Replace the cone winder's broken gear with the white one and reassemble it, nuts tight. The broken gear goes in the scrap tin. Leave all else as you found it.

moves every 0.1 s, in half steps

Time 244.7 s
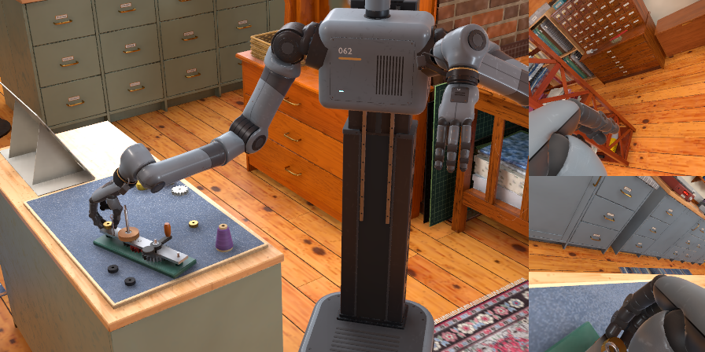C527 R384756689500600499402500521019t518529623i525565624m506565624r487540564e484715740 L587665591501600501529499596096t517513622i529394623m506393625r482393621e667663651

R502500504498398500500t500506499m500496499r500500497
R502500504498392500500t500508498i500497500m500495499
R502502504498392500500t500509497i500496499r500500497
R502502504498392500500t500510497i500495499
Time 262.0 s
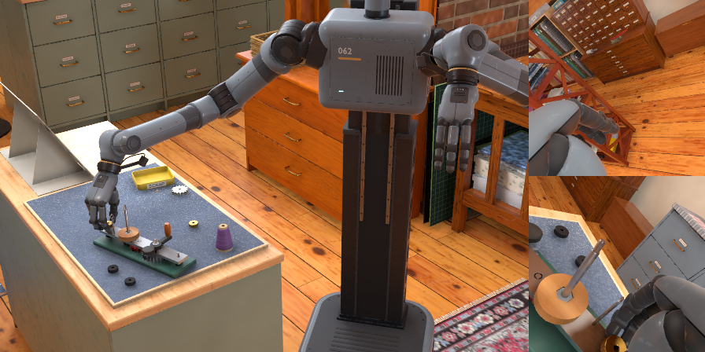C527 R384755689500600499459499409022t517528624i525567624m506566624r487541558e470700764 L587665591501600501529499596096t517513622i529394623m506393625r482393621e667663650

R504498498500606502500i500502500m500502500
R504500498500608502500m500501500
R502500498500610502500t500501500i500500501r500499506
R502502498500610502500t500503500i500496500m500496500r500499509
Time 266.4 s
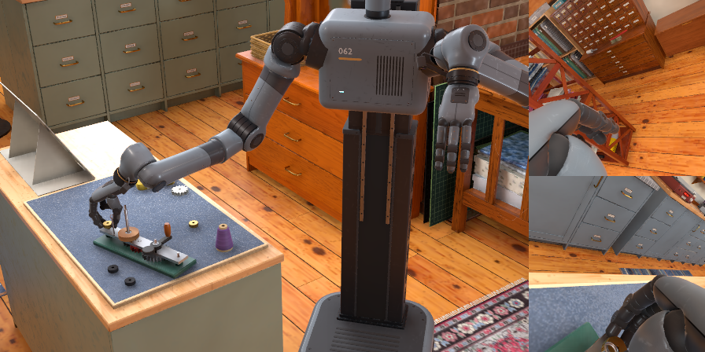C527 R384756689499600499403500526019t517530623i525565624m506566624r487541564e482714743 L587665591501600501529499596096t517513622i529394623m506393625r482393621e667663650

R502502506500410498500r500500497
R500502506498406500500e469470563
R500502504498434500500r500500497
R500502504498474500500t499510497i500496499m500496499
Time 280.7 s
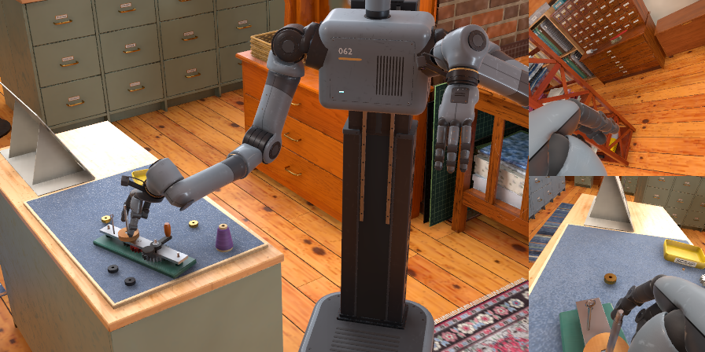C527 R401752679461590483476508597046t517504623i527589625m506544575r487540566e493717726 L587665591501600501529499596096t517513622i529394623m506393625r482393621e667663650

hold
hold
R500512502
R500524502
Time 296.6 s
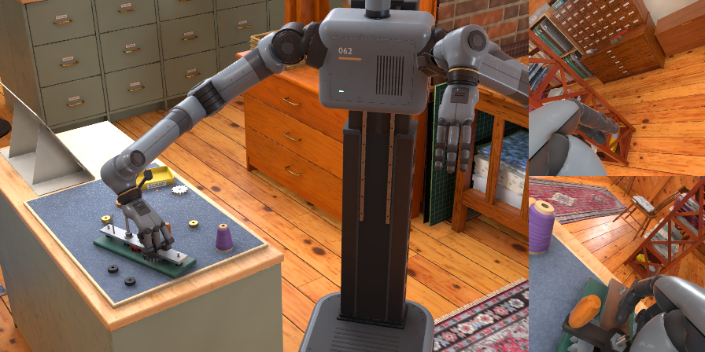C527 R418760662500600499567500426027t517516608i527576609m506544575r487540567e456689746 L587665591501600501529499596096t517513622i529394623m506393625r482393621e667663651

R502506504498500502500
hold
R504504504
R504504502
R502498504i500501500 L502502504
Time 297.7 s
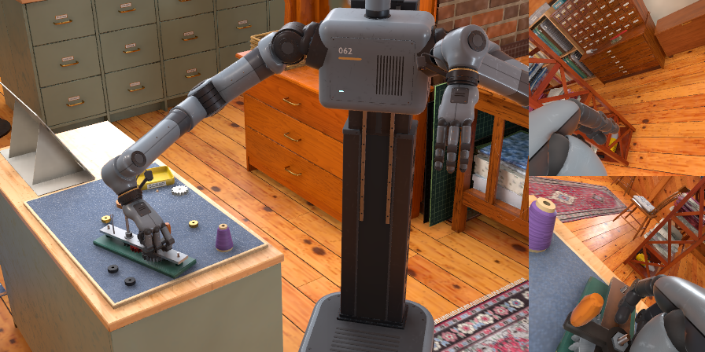C527 R418760662499600499567500426028t517516608i527577609m506544575r487540567e456690746 L587666591501600501529499596096t517513622i529394623m506393625r482393621e667663651

Rt500506499i500495500
hold
Rt500504500i500495500
Ri500495500
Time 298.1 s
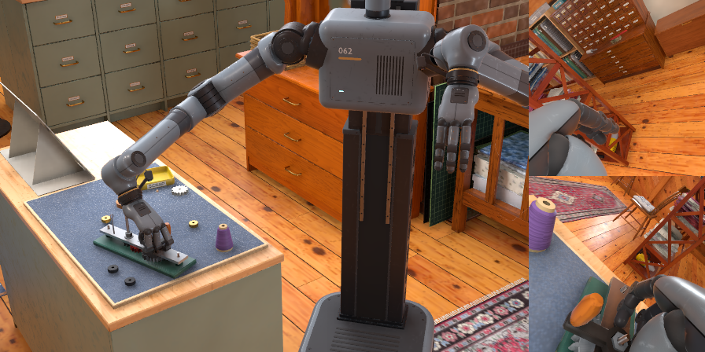C527 R418760662499600499567500426020t517521607i526572609m506544575r487540567e456690746 L587666591501600501529499596096t517513622i529394623m506393625r482393621e667663651

Ri500495500
Rt500501500i500495500
Rt500502500i500495500
Rt500503500i500495500
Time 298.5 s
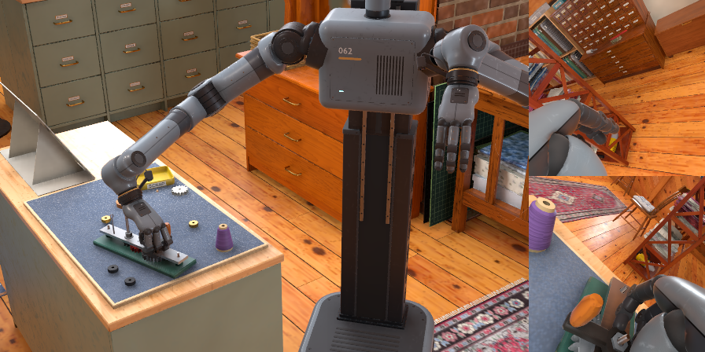C527 R418760662499600499567500426015t518524607i526566609m506544575r487540567e456690746 L587666591501600501529499596096t517513622i529394623m506393625r482393621e667663651

Rt500504500i500501500
Rt500504500i500501500
Rt500504500
Rt500502500
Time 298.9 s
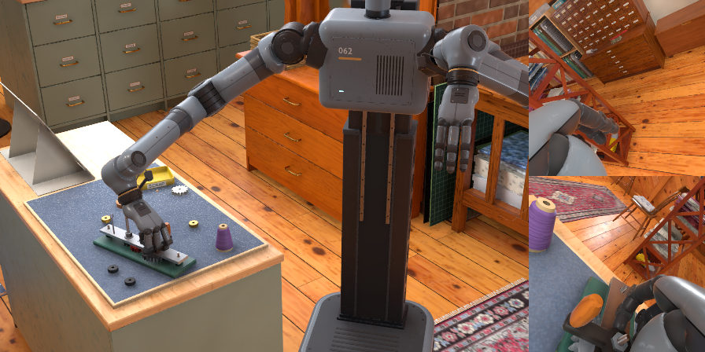C527 R418760662499600499567500426011t518528608i526566609m506544575r487540567e456690746 L587666591501600501529499596096t517513622i529394623m506393625r482393621e667663651

Rt500502498i500495498m500500499r500500499
Rt500507497i499490496m500500497r500500497
Rt501512495i499487494
Rm500500497r500500497
Rt502513495i499487494m500500497r500500497
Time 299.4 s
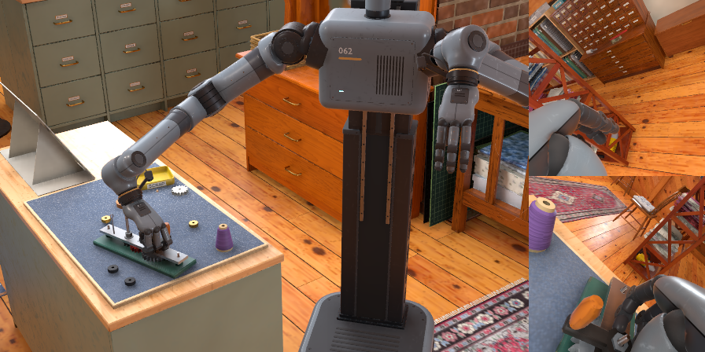C527 R419760662499600499567500426009t517528607i526564608m506544572r487540564e456690746 L587666591501600501529499596096t517513622i529394623m506393625r482393621e667663651

Rm500500497r500500497
Rm500500497r500500497
Rm500500497r500500497
R502498502
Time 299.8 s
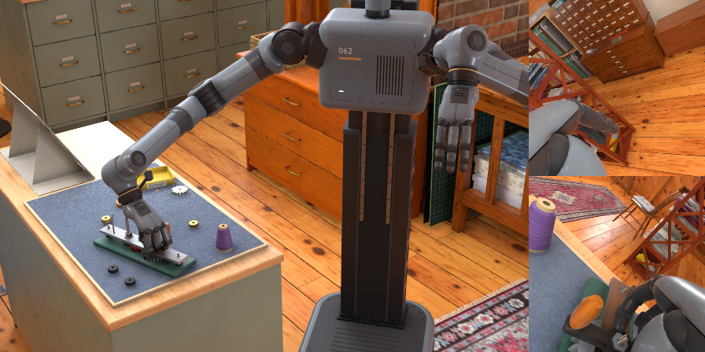C527 R418760662499600499567500426009t517529607i526564609m506544568r487540560e456690746 L587666591501600501529499596096t517513622i529394623m506393625r482393621e667663651

R502484502m500500497r500501497
R502466504
R502450504t503512495m500500497
R502440504m500501498r500501499
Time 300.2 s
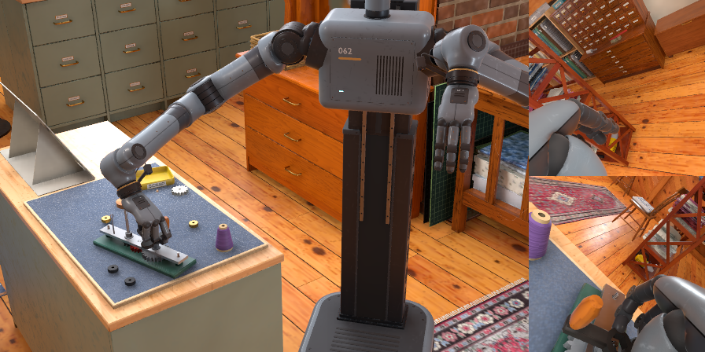C527 R418754661499600499567500426009t517529607i526564609m506544565r487541557e455688749 L587666591501600501529499596096t517513622i529394623m506393625r482393621e667663651

R504436504
R502436504
R502438506
R503440508500502498500
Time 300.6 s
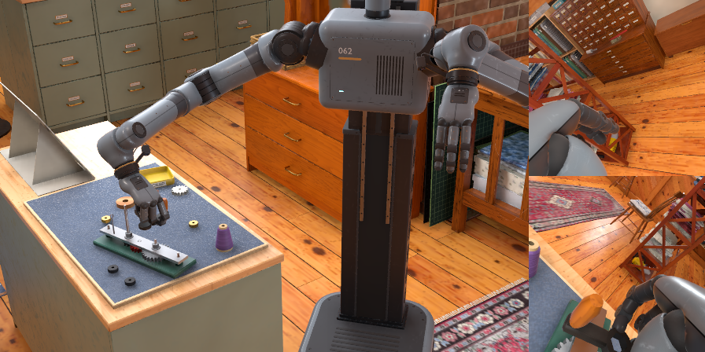C527 R419740661499600498567500426009t517529607i526564609m506545564r487542557e453683753 L587666591501600501529499596096t517513622i529394623m506393625r482393621e667663651

R504450524500506498500
R504462546500510498500
R504484576500516500500
R504502598500522500500
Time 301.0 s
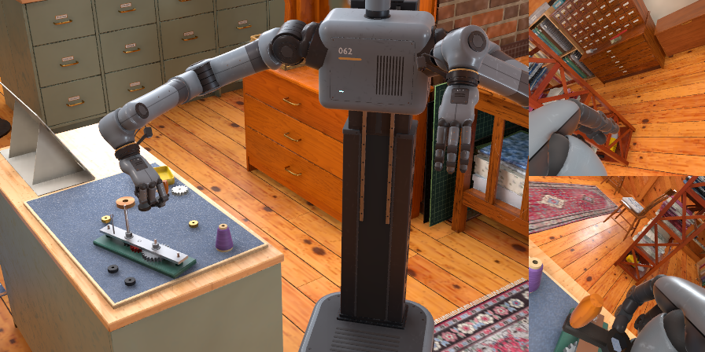C527 R419732670499600499562500421009t517529607i526564609m506545564r487542557e454679764 L587666591501600501529499596096t517513622i529394623m506393625r482393621e667663651

R507516610500526498500
R507526610500526498500
R506546604500524498500e541504557
R506562596500524500500
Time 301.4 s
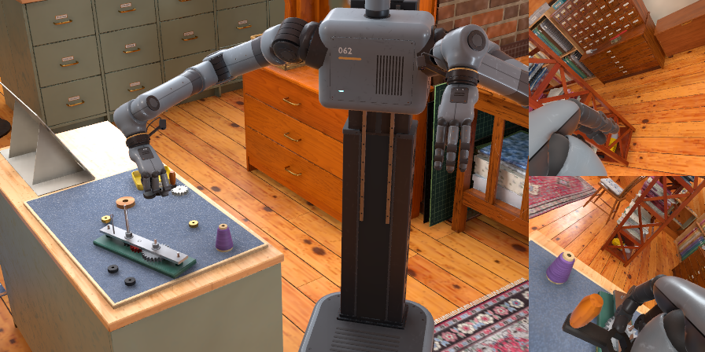C527 R420738694499600498545499411009t517529607i526564609m506545564r487542557e466679784 L587665591501600501529499596096t517513622i529394623m506393625r482393621e667663651

R505570592500522500500
R505572590502522500500
R503570588502520500500
R505568584500520500500
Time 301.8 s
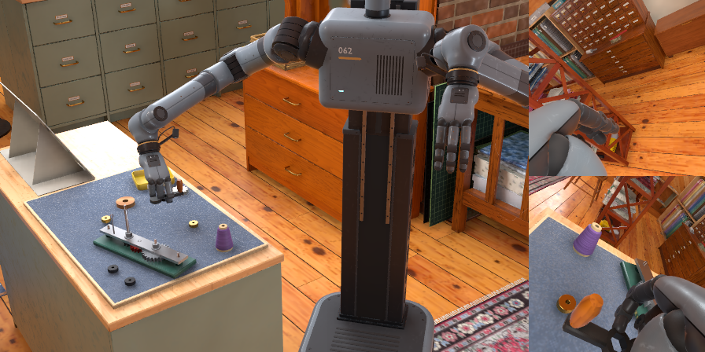C527 R420753713499600499530499404009t517529607i526564609m506545564r487542557e478682793 L587666591501600501529499596096t517513622i529394623m506393625r482393621e667663651

R503564566500516500500
R503562544500508500500
R502552520500504500500
R503540508
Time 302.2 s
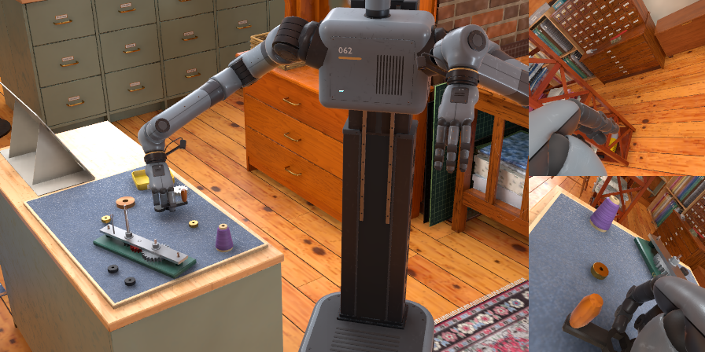C527 R420767724499600499521499402009t517529607i526564609m506545564r487542557e483687794 L587666591501600501529499596096t517513622i529394623m506393625r482393621e667663651

R502522502
hold
hold
hold
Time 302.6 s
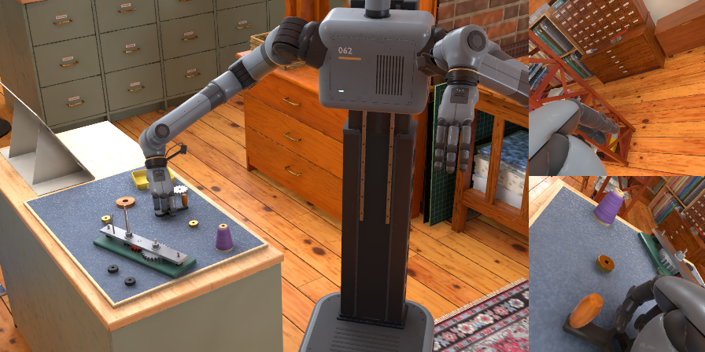C527 R420770724499600499521499402009t517529607i526564609m506545564r487542557e483688793 L587666591501600501529499596096t517513622i529394623m506393625r482393621e667663651

hold
hold
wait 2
R502500500
hold
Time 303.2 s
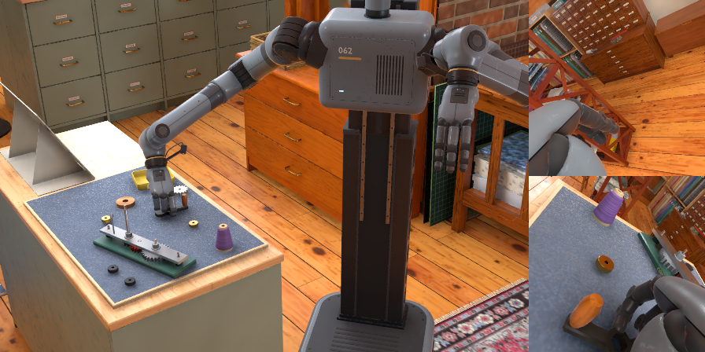C527 R420770723499600499521499402009t517529607i526564609m506545564r487542557e483688793 L587666591501600501529499596096t517513622i529394623m506393625r482393621e667663651

hold
hold
R500502502
R500504502
R502506502
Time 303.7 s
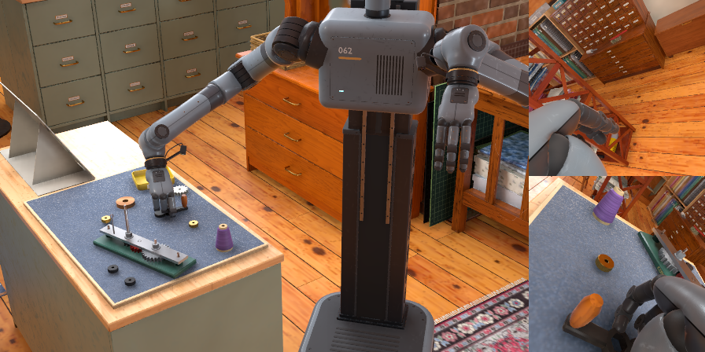C527 R420770723499600499521499402009t517529607i526564609m506545564r487542557e483688793 L587666591501600501529499596096t517513622i529394623m506393625r482393621e667663651

R502506502t502512496i499486492r500501500
R502504502
R502504504
R502506504
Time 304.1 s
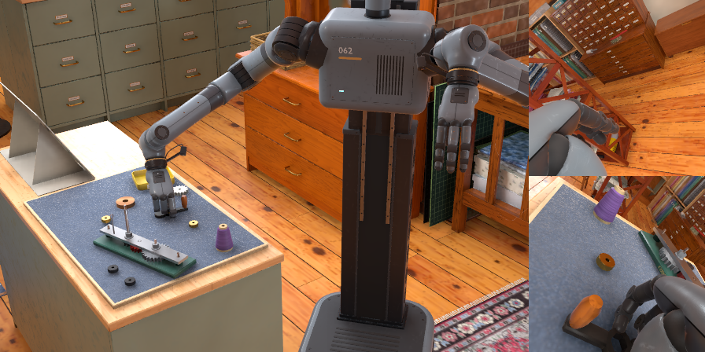C527 R420771723499600499521499402009t517529607i526564609m506545564r486543557e483689792 L587666591501600501529499596096t517513622i529394623m506393625r482393621e667663651

R502500502 L502502504
hold
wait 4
Rt502509497i499490495
Rt501503499i500497499
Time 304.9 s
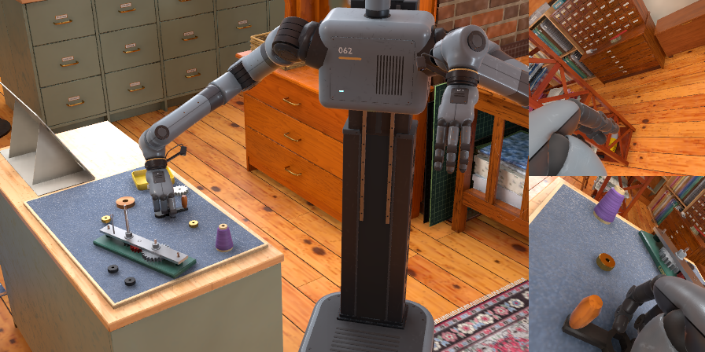C527 R420771723499600499521499402009t517529607i526564609m506545564r486543557e483689793 L587666591501600501529499596096t517513622i529394623m506393625r482393621e667663651

Rt500499500i500501500
Rt500498500
Rt500498500i500502500
Rt500497500i500502500
Rt500493500i501507500m500499502r500499502
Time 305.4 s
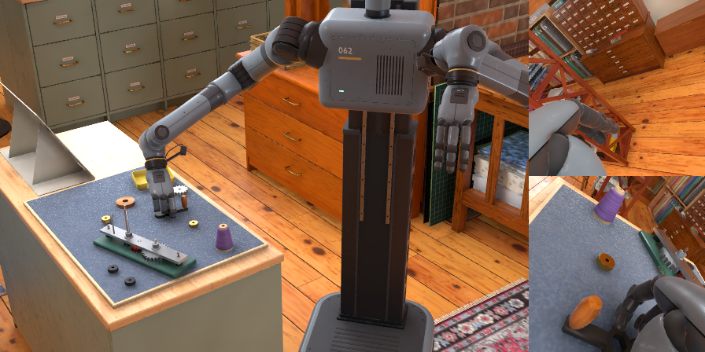C527 R420771723499600499521499402013t517526608i526566609m506545564r486543557e483689793 L587666591501600501529499596096t517513622i529394623m506393625r482393621e667663651

Rt500489501i501511500m500500506r500498506
Ri501509500m500500506r500497507
Rt500495500m500500506r500498506
R502502504m500500505r500499504
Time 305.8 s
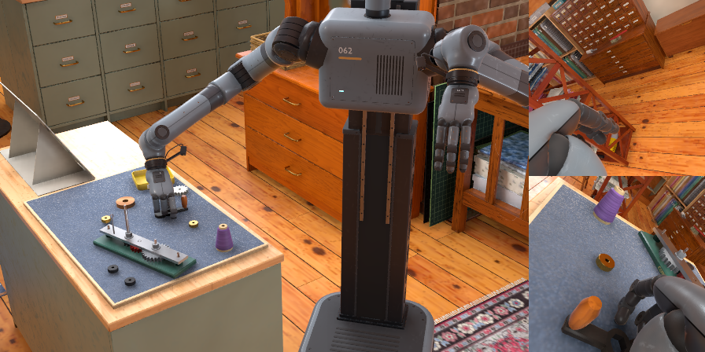C527 R420771723499600499521499402028t517516608i527577609m506544570r487540563e483689793 L587666591501600501529499596096t517513622i529394623m506393625r482393621e667663651

Rm500499505r500500503
hold
hold
hold
R502498502
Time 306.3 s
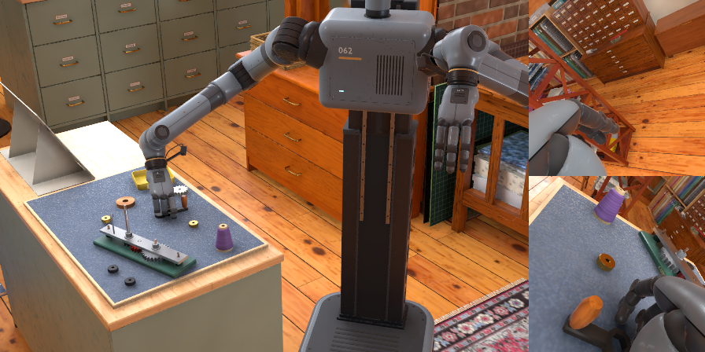C527 R420771723499600499521499402028t517516608i527577609m506543575r487540566e483689793 L587666591501600501529499596096t517513622i529394623m506393625r482393621e667663651

R502484502
R500464502
R500442502
R502428498500502500500t500499500i500501500
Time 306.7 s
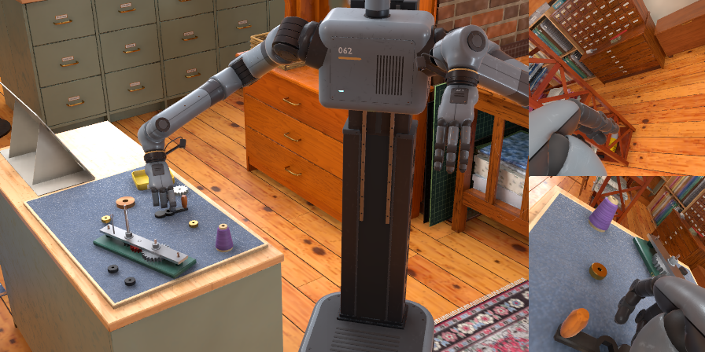C527 R420763723499600499521499402028t517516608i527577609m506543575r487540566e483685796 L587666591501600501529499596096t517513622i529394623m506393625r482393621e667663651

R501424486500510500500
R495426468498520502500
R487436443498536504500
R484444421498552506500
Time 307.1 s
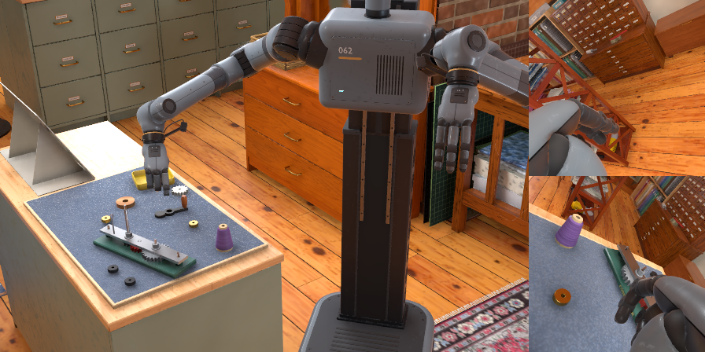C527 R419747716497600499505499400029t517515608i527578609m506543575r487540566e484681799 L587666591501600501529499596096t517513622i529394623m506393625r482393621e667663651

R483448407499558508500
R482446401499560508500
R482448401499562508500
R482452401499562510500
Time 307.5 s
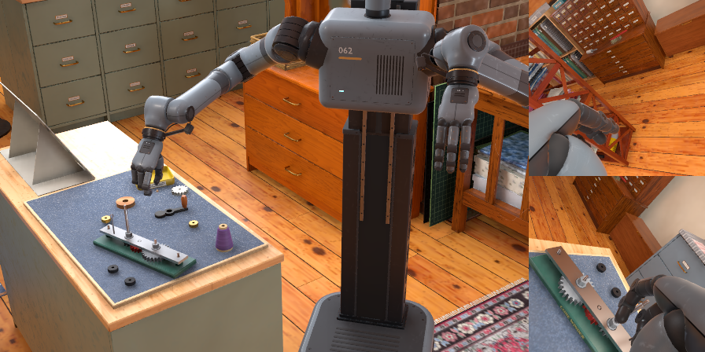C527 R414735695493600501461498408029t517515608i527578609m506543575r487540566e480684794 L587666591501600501529499596096t517513622i529394623m506393625r482393621e667663651

R480464397501564510500
R480482399503562510500
R483514415503552508500
R487544441502538506500
